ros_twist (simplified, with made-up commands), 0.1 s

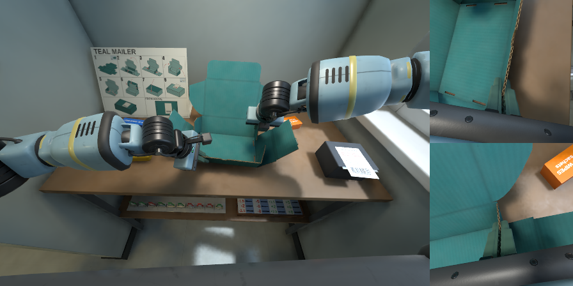R 625 -189 75, 49 -9 -87, -18 -98 1, 2. L 499 20 43, 26 -47 -84, -91 16 -38, 3. Base. Head -2 49. Camera 208 -3 456, 66 -3 -75, -4 -100 0

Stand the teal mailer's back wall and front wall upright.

right_twist: {linear: {x: -0.033, y: 0.003, z: -0.008}, angular: {x: -0.07, y: -0.43, z: 0.01}}
right_gripper: {position: 0.000}
left_twist: {linear: {x: 0.017, y: -0.003, z: 0.007}, angular: {x: 0.11, y: 0.43, z: -0.01}}
left_gripper: {position: 0.000}
cmd_vel: {linear: {x: 0.000, y: 0.000}, angular: {z: 0.00}}
head: {pan: 0.00, tilt: 0.00}
